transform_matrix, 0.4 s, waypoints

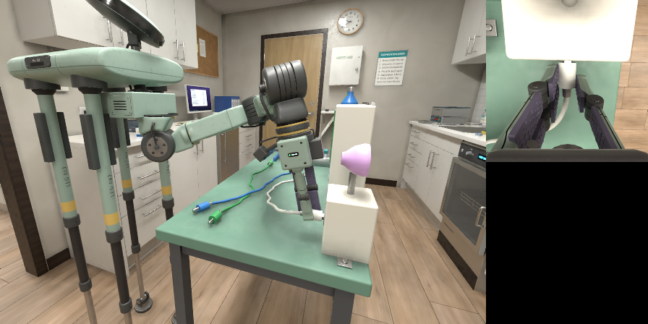R 759 -192 948, 24 1 -97, 3 -100 0, 20. Base. Camera 796 -627 1154, -37 89 -26, 93 38 0
matrix: 0.970 0.028 0.243 0.759 0.027 -1.000 0.007 -0.192 0.243 0.000 -0.970 0.948; gripper: 0.020
base: 0.000 0.000 0.000

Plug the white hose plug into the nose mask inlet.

matrix: 0.966 0.032 0.256 0.774 0.032 -0.999 0.006 -0.192 0.256 0.002 -0.967 0.947; gripper: 0.000
